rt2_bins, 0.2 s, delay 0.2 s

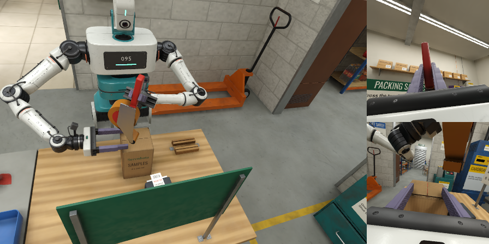R 465 -65 1023, 6 100 -4, 100 -6 0, 84. L 536 -33 1313, 71 -30 64, -50 -85 16, 22. Base. Camera 1149 -168 1793, -65 36 -67, 34 93 17

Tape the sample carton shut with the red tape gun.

0 128 128 128 128 128 128 87 111 115 124 127 132 161 255 128 128 128
